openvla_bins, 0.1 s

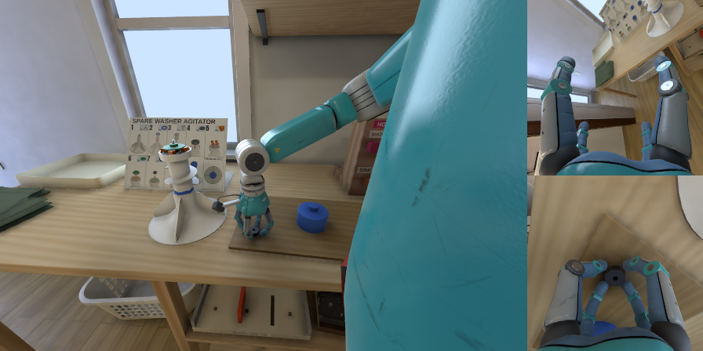R -26 150 485, 0 90 44, 31 -42 85, 35, tips 0 -24 123, 24 0 123, 0 24 123, -24 0 123. L -396 -21 -160, -29 8 95, 96 3 29, 126, tips 0 73 123, 73 0 123, 0 -73 123, -73 0 123. Base. Head -57 26. Camera 369, 0 -90 -43

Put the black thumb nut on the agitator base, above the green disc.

128 128 129 128 128 128 70 128 128 128 128 128 128 128 128 128 128 128 128 128 128 128 128 128 128 255 128 128 128 128 128 128 128 128 128 128 128 128 128 128 128 128 128
